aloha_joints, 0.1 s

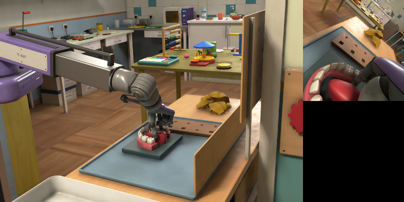R joints 26 80 215 37 -83 -97, 698 -194 59, 0 0 -100, 41 91 0, 14, tips 14 21 122, 15 68 123, 7 32 70, -8 28 64, -17 31 56. Torso joints 676. Base. Camera 786 -1348 539, -9 95 -30, 100 8 -5
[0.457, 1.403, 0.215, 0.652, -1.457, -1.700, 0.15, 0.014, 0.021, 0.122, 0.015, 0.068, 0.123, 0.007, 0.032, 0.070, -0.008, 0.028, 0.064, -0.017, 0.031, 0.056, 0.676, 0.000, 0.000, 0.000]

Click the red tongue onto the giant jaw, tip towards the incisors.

[0.457, 1.402, 0.217, 0.654, -1.457, -1.702, 0.00, 0.018, 0.061, 0.105, 0.022, 0.027, 0.105, 0.007, 0.032, 0.071, -0.008, 0.028, 0.063, -0.016, 0.031, 0.057, 0.676, 0.000, 0.000, 0.000]
